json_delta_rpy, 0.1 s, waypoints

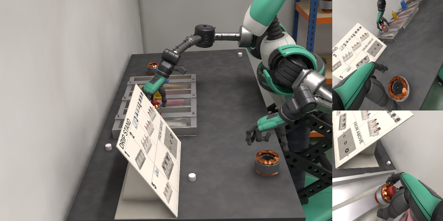R 620 147 85, 3 1 -100, 81 59 3, 76, tips 15 1 125, 24 92 126, 6 92 125, -10 40 66, -21 39 60. L 238 515 107, 1 0 -100, -87 49 -1, 96, tips 15 12 123, 24 -104 125, 6 -106 125, -10 -41 66, -22 -39 60. Base. Camera 539 1632 845, 2 -89 -46, -100 1 -7

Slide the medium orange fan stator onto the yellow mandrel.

{"right": {"position": {"x": 0.2, "y": 0.1, "z": 9.6}, "rotation": {"roll": 0.0, "pitch": 0.3, "yaw": -0.1}, "grip": 0.80, "thumb": {"thumb_x": 0.1, "thumb_y": -0.1, "thumb_z": 0.0}, "index": {"index_x": 0.0, "index_y": 0.2, "index_z": 0.0}, "middle": {"middle_x": 0.0, "middle_y": 1.0, "middle_z": 0.0}, "ring": {"ring_x": 0.0, "ring_y": 0.0, "ring_z": 0.2}, "little": {"little_x": -0.4, "little_y": 0.0, "little_z": -0.6}}, "left": {"position": {"x": 0.4, "y": 0.2, "z": 0.5}, "thumb": {"thumb_x": 0.1, "thumb_y": -1.7, "thumb_z": 1.1}, "index": {"index_x": 0.2, "index_y": -0.6, "index_z": -0.5}, "middle": {"middle_x": -0.1, "middle_y": 0.6, "middle_z": -0.1}, "ring": {"ring_x": 0.0, "ring_y": -0.1, "ring_z": 0.0}, "little": {"little_x": 0.3, "little_y": 0.1, "little_z": 0.0}}, "base": {"forward": 0.2, "left": 0.1, "turn_left": 0.0}}
